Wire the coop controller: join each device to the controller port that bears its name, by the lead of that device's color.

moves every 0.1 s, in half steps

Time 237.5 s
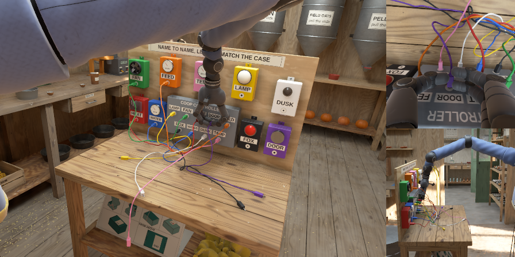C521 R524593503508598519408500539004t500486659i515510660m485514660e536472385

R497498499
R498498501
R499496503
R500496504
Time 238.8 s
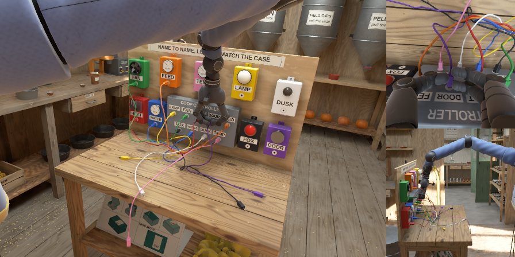C521 R523593503508598519408500539004t500485660i515510660m485514660e536472385

R496496500
R498500505
hold
R498498505
hold
R501498502
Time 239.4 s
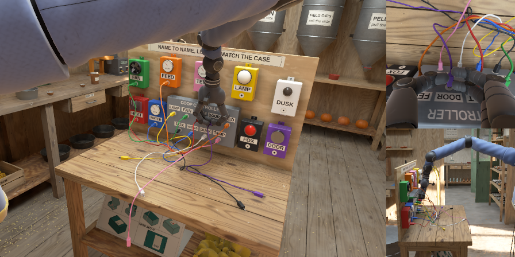C521 R523592503508598519408500539004t500485660i515510660m485513660e536472385

R502498499
R502498499
R504500498
R505502496
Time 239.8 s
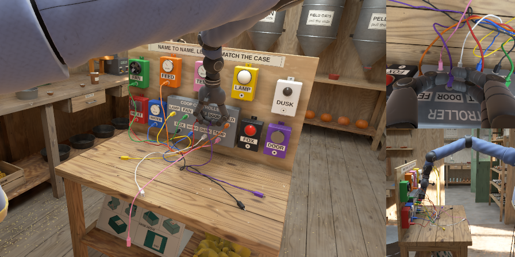C521 R524593503508598519408500538004t500486660i515510660m485514660e536472385

R501500497
R500496500
R499496503
hold
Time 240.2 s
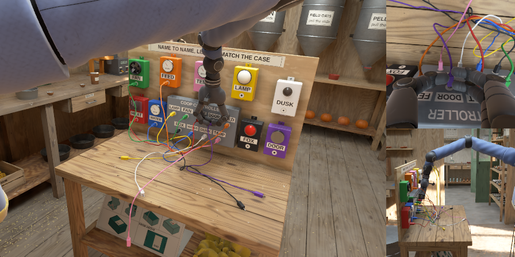C521 R524592503508598519408500538004t500486660i515510660m485514660e536472385

R502496504
hold
R503500501
R500500500
R500498500
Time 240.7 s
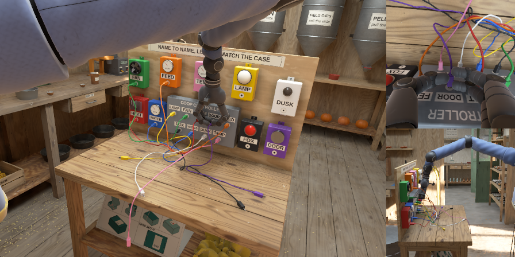C521 R524593503508598519408500538004t500486660i515510660m485514660e536472385

R499498503
hold
R500496504
R499498503
R500502500
R500504500
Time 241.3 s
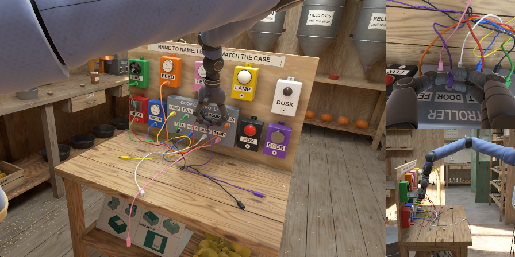C521 R524593503508598519408500539004t500486660i515510660m485514660e536473385

R501504497
R498504496
R497502499
R496498502
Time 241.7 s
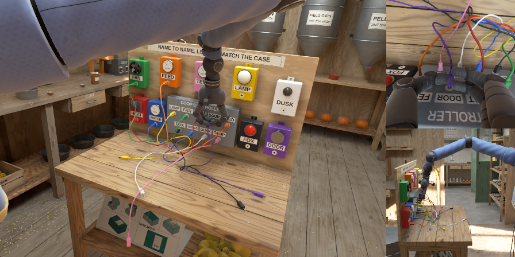C521 R523593503508598520408500539004t500486660i515510660m485514660e536473385

R497498503
R500498504
R500498504
R499500503
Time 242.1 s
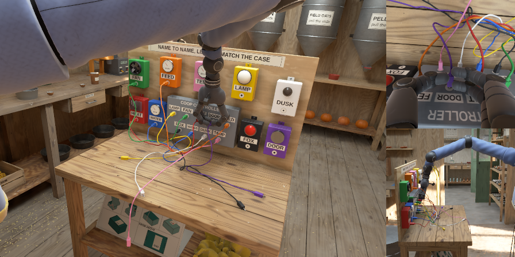C521 R523593503508598519408500539004t500486660i515510660m485514660e536473385

R496502502
R496504502
R496506500
R495502498
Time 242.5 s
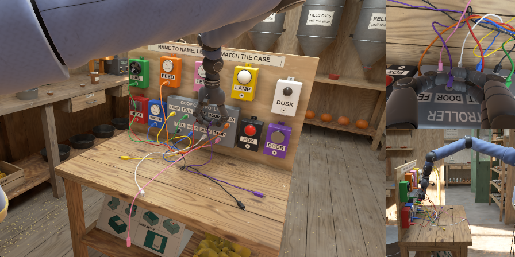C521 R523593503508598520408500539004t500486660i515510660m485514660e536473385

R496498500
R496496502
R497496503
R498498505
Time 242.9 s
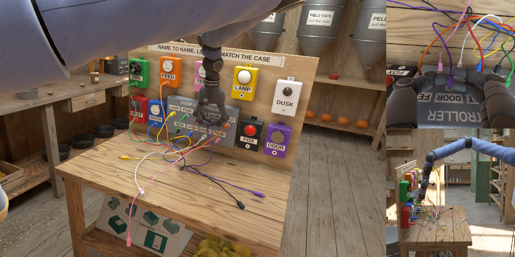C521 R523593503508598519408500539004t500485660i515510660m485514660e536473385

hold
R497500503
R492500501
hold
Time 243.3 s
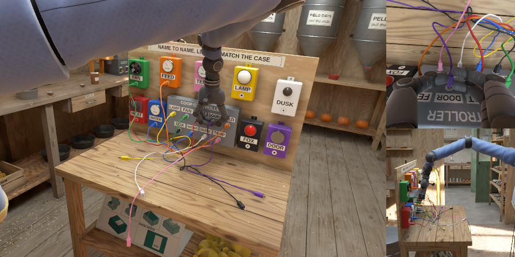C521 R523593503508598519408500539004t500485660i515510660m485513660e536473385

hold
R493498499
R496498500
R497498503
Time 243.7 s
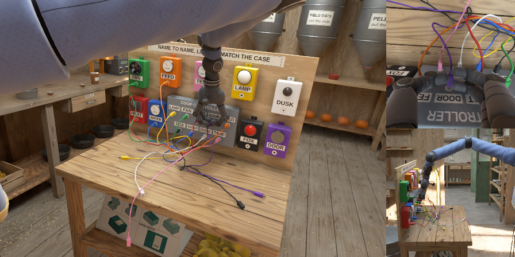C521 R523593503508598519408500539004t500485660i515510660m485514660e536473385

R498496505
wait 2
R495496502
hold
R492494501
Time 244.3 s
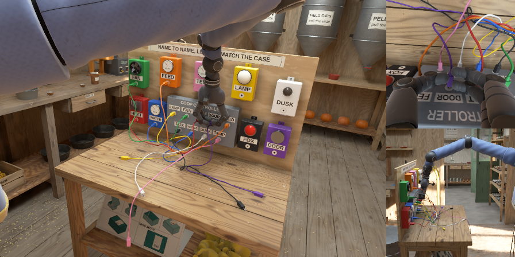C521 R523593503508598519408500539004t500485660i515510660m485513660e536473385

R493494499
R497496499
R498496501
R499496503
hold
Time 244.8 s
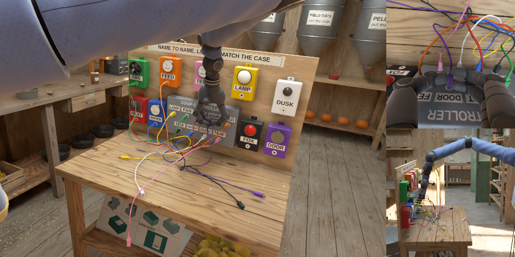C521 R523593503508598519408500539004t500485660i515510660m485513660e536473385

R498496505
hold
R500494500
R499492498
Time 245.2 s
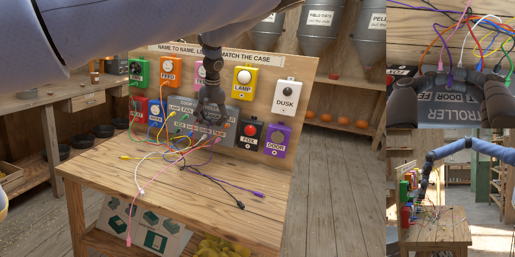C521 R523592503508598519408500539004t500486660i515510660m485514661e536473385

hold
R498494496
R500494496
R502494499
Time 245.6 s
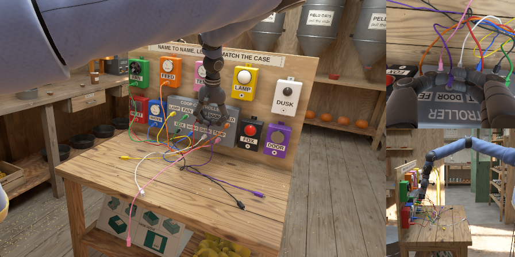C521 R523592502508598519408500539004t500486660i515510660m485514661e537473384

R501494502
R500496504
hold
R500496504
R501496506
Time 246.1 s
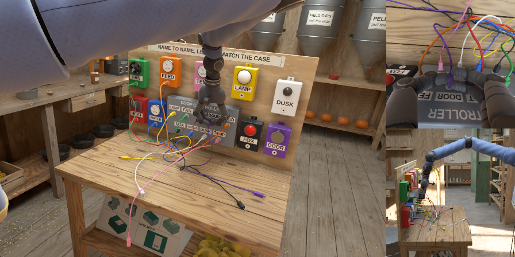C521 R523592503508598519408500539004t500486660i515510660m485514661e536473385

hold
R500498500
R501496497
hold
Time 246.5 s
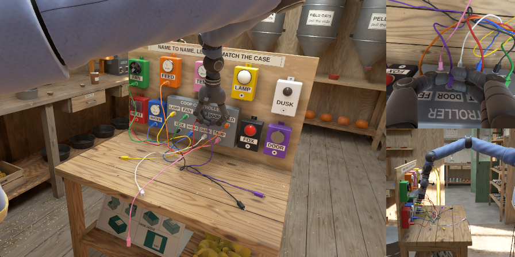C521 R524592503508598519408500539004t500486660i515510660m485514661e536473385

R498496501
R499496503
R500496504
hold
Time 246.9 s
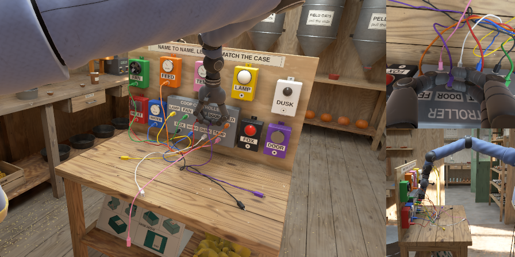C521 R524592503508598519408500539004t500486660i515510660m485514661e536473385

R501498506498500501500
R501498506496500502500
R501498506496500502500
R501498506
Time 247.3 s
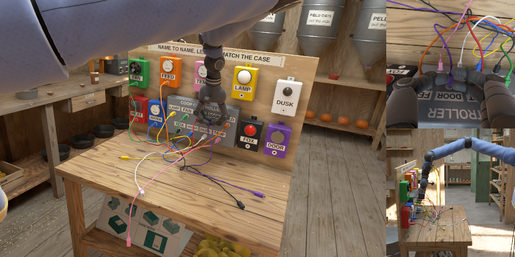C521 R524592503506598517408500538004t500486660i515510660m485514661e535473387

R501498506498500501500
hold
R498498505
hold
R497498503
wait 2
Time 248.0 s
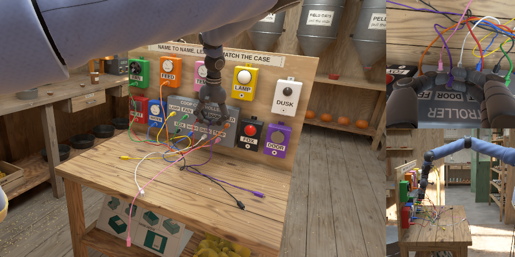C521 R524592503506599516408499538004t500486660i515510660m485514661e535473387

hold
hold
hold
R496498502
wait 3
R496498500
R496496500
R495496498
R497498497
hold
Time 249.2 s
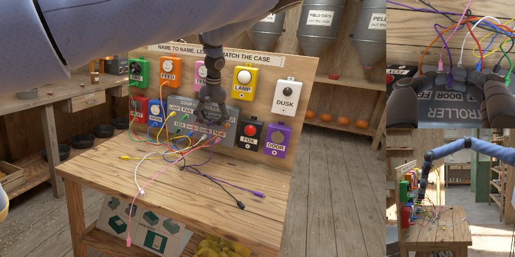C521 R524592503506599516408499538004t500486660i515510660m485514661e535473387

R498498501t500520486m500483491
R499498503t500517489i500488493m500485493
hold
R500498504t500518487i500486492m500484491
R501498502t500520486i500485491m500482490
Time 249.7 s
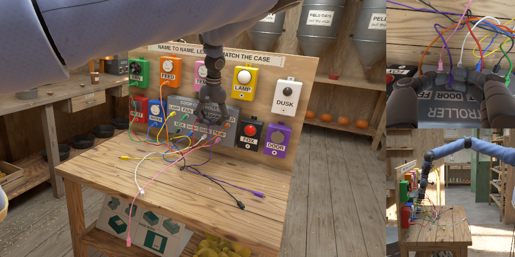C521 R524592503506599516408499538004t500486660i515510660m485513661e535473387

R500500500t500521485i500484490
R500502500
R497502499500500500500
R497500497
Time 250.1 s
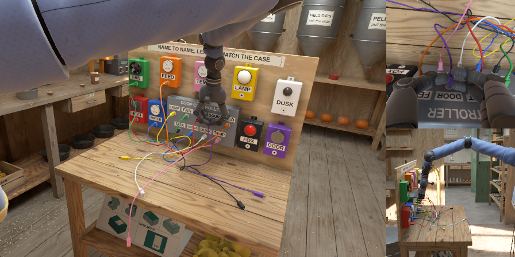C521 R524592503506598516407499538004t500486660i515510660m485513661e536473387

hold
R498498501
hold
R499498503
R500498504
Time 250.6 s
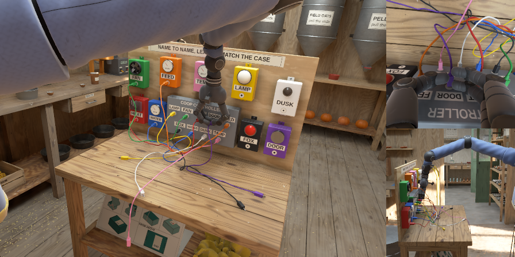C521 R524592503506599516407499538004t500486660i515510660m485513661e536473387

hold
R497500503
R495498502
hold
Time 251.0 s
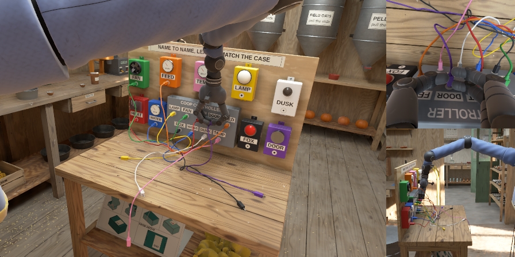C521 R524592503506599516408499538004t500485660i515510660m485513661e535474387

R494498501
R493496499
hold
hold
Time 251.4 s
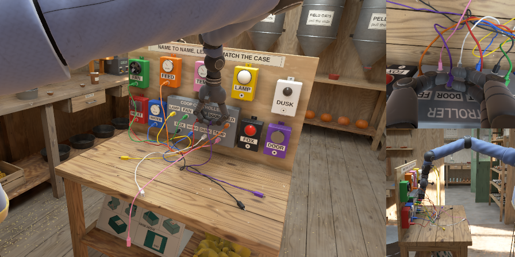C521 R523592503506599516408499538004t500485660i515510660m485513661e536473387

hold
R497496503
R499496507
R499498513
R501498517
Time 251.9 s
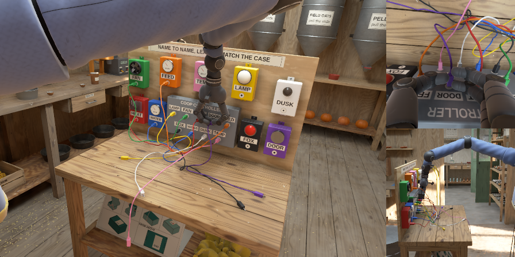C521 R524592504506599516408499538004t500485660i515510660m485513661e535474388

R504498518
R504498518
hold
hold
